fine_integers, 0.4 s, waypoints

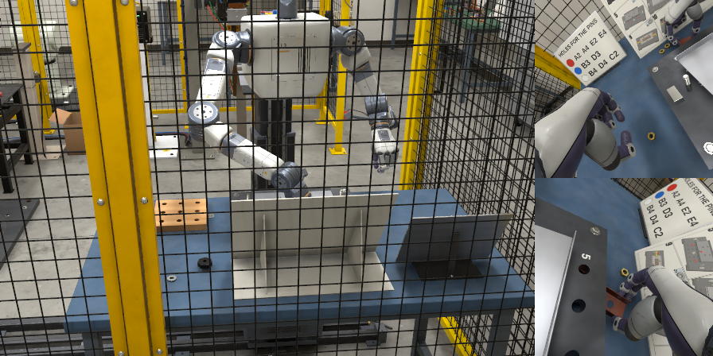R 621 -77 16, 0 0 -100, 60 80 0, 29, tips 16 25 124, 24 68 125, 7 69 125, -10 42 56, -22 42 51. L 445 190 129, -1 0 -100, -99 12 1, 7, tips 18 -32 106, 18 -63 108, 6 -43 74, -10 -41 66, -22 -40 59. Base. Camera 2019 -664 910, -87 26 -42, 29 96 0
62139,-7697,1597,-9999,-29769,3,2878,1553,2476,12400,2420,6836,12521,721,6871,12514,-993,4209,5598,-2171,4194,5052,44546,19047,12904,20795,-23507,-71,660,1782,-3170,10645,1806,-6328,10812,584,-4331,7392,-974,-4067,6589,-2180,-3960,5900,0,0,0

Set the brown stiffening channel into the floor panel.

62023,-9270,1695,-11862,-29073,-88,1417,1999,5979,10998,2169,5103,11939,555,5125,11797,-1006,4230,5586,-2115,4154,5076,44528,19026,12925,20800,-23511,-74,657,1784,-3163,10646,1758,-6332,10795,571,-4368,7360,-974,-4068,6601,-2141,-3954,5835,-3,-25,3
